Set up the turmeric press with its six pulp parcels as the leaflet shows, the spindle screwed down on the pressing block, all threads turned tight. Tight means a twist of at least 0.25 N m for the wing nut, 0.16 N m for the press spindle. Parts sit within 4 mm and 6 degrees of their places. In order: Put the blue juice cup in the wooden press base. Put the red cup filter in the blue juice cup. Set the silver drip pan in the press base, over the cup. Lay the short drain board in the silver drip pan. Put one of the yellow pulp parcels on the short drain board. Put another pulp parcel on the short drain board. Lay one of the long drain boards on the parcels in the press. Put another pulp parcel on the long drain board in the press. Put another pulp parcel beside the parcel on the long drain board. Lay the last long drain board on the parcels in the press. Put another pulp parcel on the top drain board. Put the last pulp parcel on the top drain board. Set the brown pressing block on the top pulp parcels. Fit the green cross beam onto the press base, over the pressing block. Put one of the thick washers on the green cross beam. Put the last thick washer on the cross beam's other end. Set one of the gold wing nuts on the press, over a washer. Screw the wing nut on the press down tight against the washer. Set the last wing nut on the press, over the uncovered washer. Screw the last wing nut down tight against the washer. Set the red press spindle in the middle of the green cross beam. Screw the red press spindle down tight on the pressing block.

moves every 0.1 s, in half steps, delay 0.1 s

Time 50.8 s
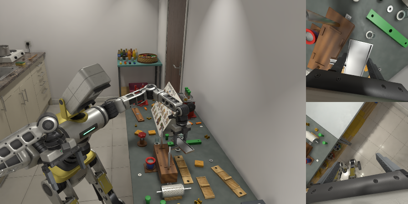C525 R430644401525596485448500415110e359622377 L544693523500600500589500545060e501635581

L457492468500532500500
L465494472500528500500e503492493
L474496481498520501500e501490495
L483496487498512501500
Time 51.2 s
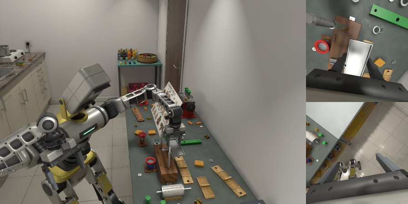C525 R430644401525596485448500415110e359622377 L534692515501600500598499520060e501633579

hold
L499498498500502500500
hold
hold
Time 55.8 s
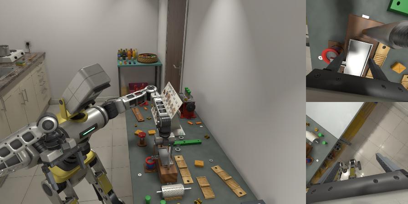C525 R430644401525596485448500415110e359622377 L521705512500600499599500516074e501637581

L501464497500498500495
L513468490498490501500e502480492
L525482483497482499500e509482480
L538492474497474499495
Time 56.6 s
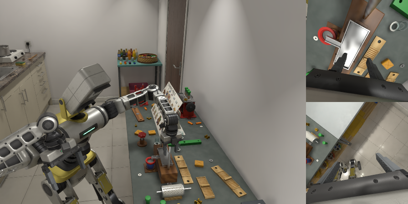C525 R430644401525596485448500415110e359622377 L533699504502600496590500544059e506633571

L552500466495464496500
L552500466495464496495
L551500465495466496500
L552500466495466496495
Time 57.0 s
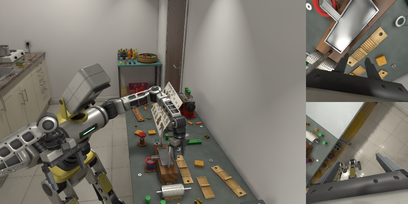C525 R430644401525596485448500415110e359622377 L545699496506600493574500567049e510632562

L552500466495464496500e511490456
L552498466497464495495e510492452
L552498466499464494500
L550500467497464495495
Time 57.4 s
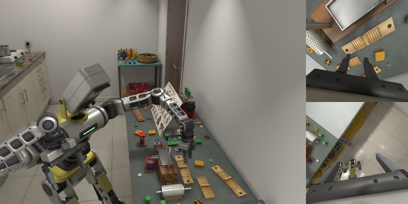C525 R430644401525596485448500415110e359622377 L555698489510599493556500583039e512631554

L549500466496464493500
L546500463498464492500
L543498460499466494500
L540498457499466494500
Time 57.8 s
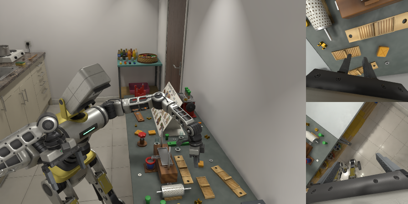C525 R430644401525596485448500415110e359622377 L567699480517598495527500596034e514633538

L533500454499464494500
L528504453500464493500
L523510456500466493500
L516522472501468495500
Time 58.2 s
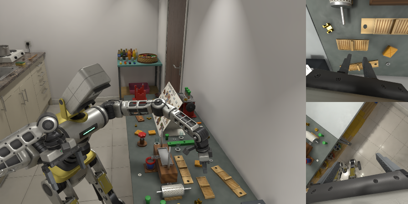C525 R430644401525596485448500415110e359622377 L573699471521598499503500600034e513636525

L509532488500474496500
L503534498500486496500
L500530500
L500516500500500500500
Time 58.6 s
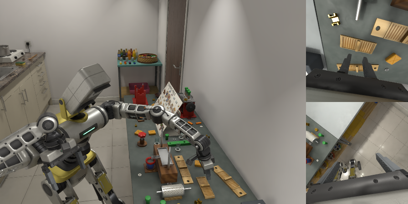C525 R430644401525596485448500415110e359622377 L575706467525597504484500599034e512641516

hold
L500500500
hold
hold
L499518498
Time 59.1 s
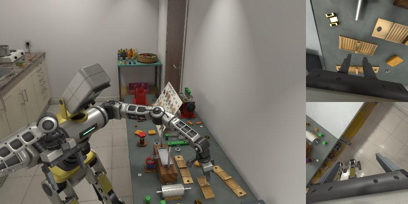C525 R430644401525596485448500415110e359622377 L575707467524597504484500599034e512642516

L497538499
L497550499
L497552499
L499542498
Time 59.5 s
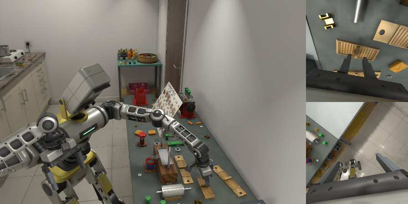C525 R430644401525596485448500415110e359622377 L575717467524597504484500599034e511647514

L499528498
L500514500
L500504500
hold
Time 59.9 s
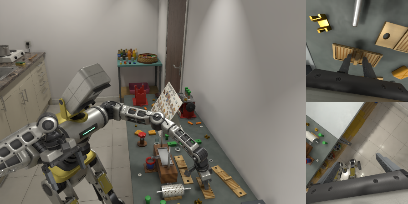C525 R430644401525596485448500415110e359622377 L575721467524597504485500599034e511650514

L500498500500500500495
hold
L500500500500500500495
hold
L500500500500500500495
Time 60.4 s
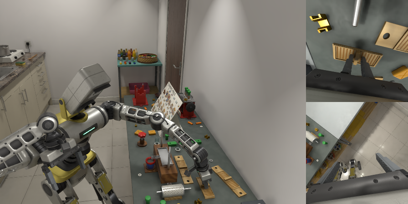C525 R430644401525596485448500415110e359622377 L575721467524597504485500599024e511650514

hold
L500500500500500500495
hold
L500500500500500500496
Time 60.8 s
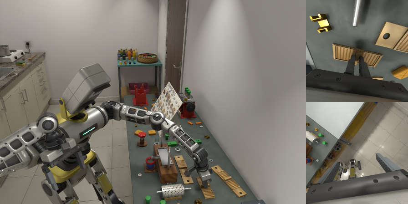C525 R430644401525596485448500415110e359622377 L575721467524597504485500599014e511650514

hold
L500500500500500500497
hold
hold
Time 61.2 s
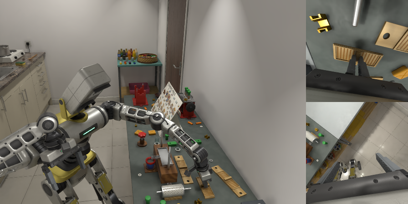C525 R430644401525596485448500415110e359622377 L575721467524597504485500599009e511650514

hold
L500480500
L500456500
L500428500
L497410502
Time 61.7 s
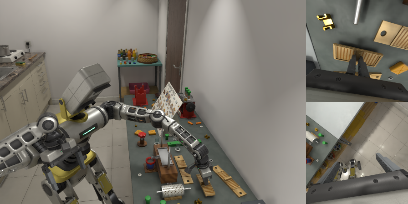C525 R430644401525596485448500415110e359622377 L575712467525597504485500599009e512644516

L486402511
L471406522e503426552
L457414533
L448422541
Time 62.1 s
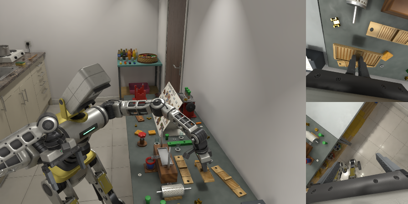C525 R430644401525596485448500415110e359622377 L570693470525597504485500599009e512633523

L439430546
L436434548
L436436548
L436436548
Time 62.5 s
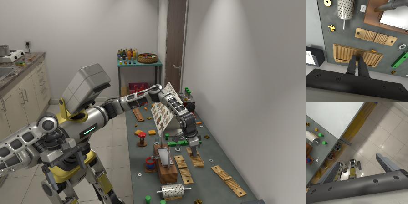C525 R430644401525596485448500415110e359622377 L557677481525597504485500599009e510620540

L435436551
L435436551
L436436548e470474558
L436436548
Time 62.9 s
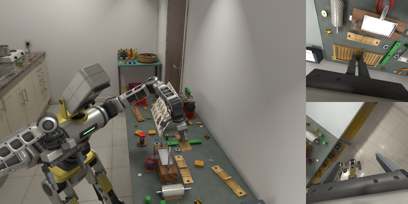C525 R430644401525596485448500415110e359622377 L543663492525597503485500599009e505614556

L432442550
L431456551
L439502546
L453552535
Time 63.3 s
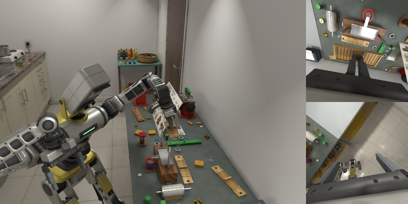C525 R430644401525596485448500415110e359622377 L528652503525597503485501599009e498611569

L475586520e500532531
L491598505
L500602500
L500602500
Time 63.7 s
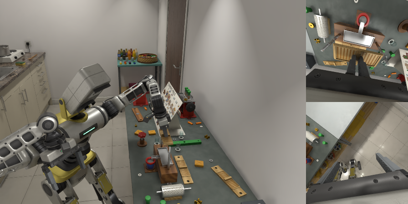C525 R430644401525596485448500415110e359622377 L523674506525597504485500599009e499620576

L500592500
L500576500
L500552500
L500532500e507520500
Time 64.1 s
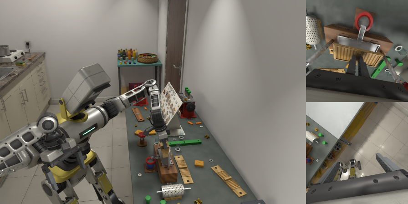C525 R430644401525596485448500415110e359622377 L523691506525597504484500599009e502626575

L499516498
L500504500
hold
hold
hold
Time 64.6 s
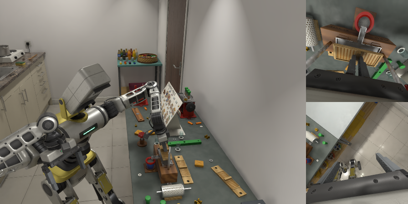C525 R430644401525596485448500415110e359622377 L523694506524597504485500599009e502628575

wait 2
L499512498500498500500
L497524499
L498524501500500500500
L500520500
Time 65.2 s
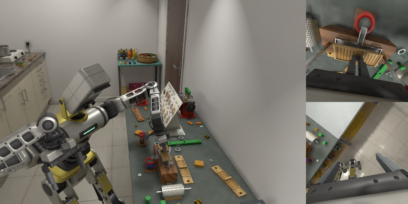C525 R430644401525596485448500415110e359622377 L523696506524597504484500599009e503628574

L499520498
L500518500
L500514500
L500512500
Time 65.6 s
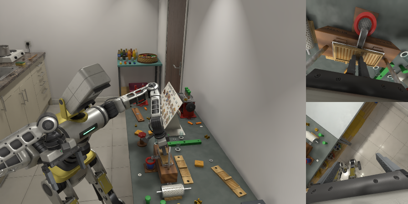C525 R430644401525596485448500415110e359622377 L523701506524597504484500599009e504630574

L500508500
hold
hold
L500500500500500500515
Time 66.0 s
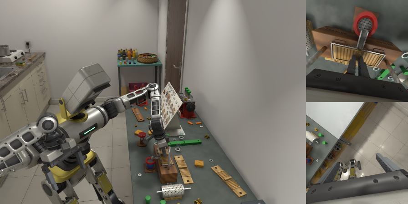C525 R430644401525596485448500415110e359622377 L523702506524597504484500599009e504630574

hold
hold
hold
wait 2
L503486501
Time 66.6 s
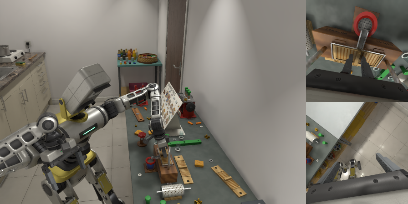C525 R430644401525596485448500415110e359622377 L523702506524597504484500599024e504630574

L507474500500502500540
L524480502500504500540
L544492504500508500530
L570498507500512500500
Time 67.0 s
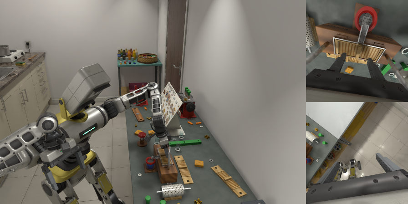C525 R430644401525596485448500415110e359622377 L528698507525597503487500599066e503630575

L589500507500514500500
L598500508500516500500
L600500507500518500500
L598502508499518498500
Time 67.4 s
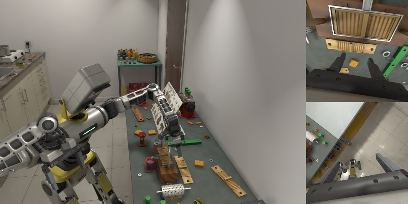C525 R430644401525596485448500415110e359622377 L546698508524597501498500600066e504631574

L597502507499518498500
L596504508500516500500
L589510507502516499500
L566528505501516497500
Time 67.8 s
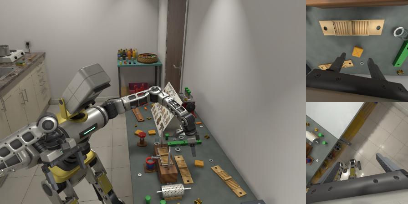C525 R430644401525596485448500415110e359622377 L570700510524597497512500599066e509634565

L540544501499514498500
L519540500
L504528500
L499514498e501500497
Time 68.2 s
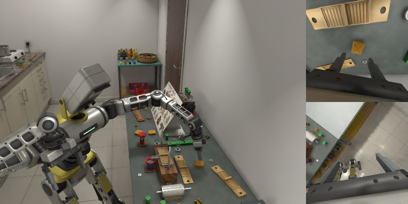C525 R430644401525596485448500415110e359622377 L575707511524597495518500598066e511637562

Le501496497
hold
L500500500
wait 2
L500520500
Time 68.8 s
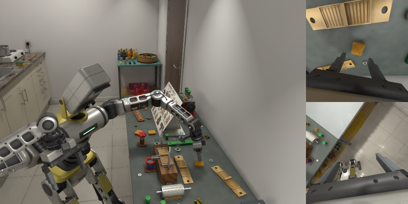C525 R430644401525596485448500415110e359622377 L575708510524597495518500598066e511637561

L501540502500498500500
L501550502
L500548500500498500500
L500540500
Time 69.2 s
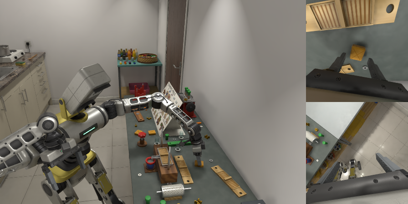C525 R430644401525596485448500415110e359622377 L575718511524597496517500599066e512641560

L500528500
L500514500
hold
hold
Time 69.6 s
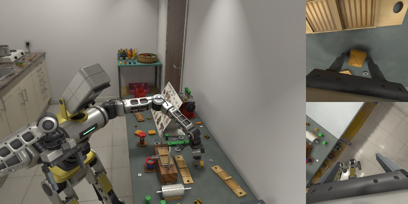C525 R430644401525596485448500415110e359622377 L575722511524597496517500599066e512643559

L500500500500500500497
L500500500500500500496
L500500500500500500497
hold
L500500500500500500497
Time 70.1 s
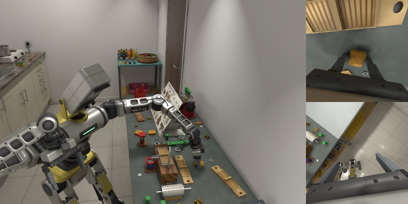C525 R430644401525596485448500415110e359622377 L575722511524597496517500599060e512643559

hold
L500500500500500500497
hold
L500500500500500500497
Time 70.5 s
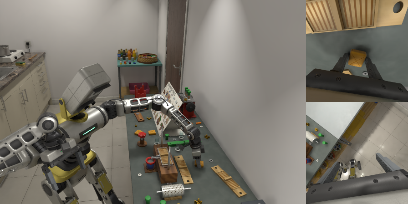C525 R430644401525596485448500415110e359622377 L575722511524597496517500599054e512643559

hold
L500500500500500500497
hold
L500500500500500500497
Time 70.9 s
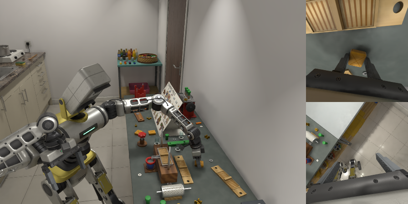C525 R430644401525596485448500415110e359622377 L575722511524597496517500599048e512643559

hold
L500500500500500500497
hold
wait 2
L500480500
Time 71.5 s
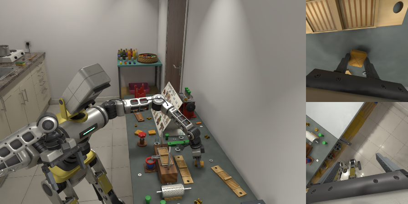C525 R430644401525596485448500415110e359622377 L575722511524597496517500599044e512643559

L500458500500502500500
L502440499500514500500
L499432498500526500500
L495432499500532500500
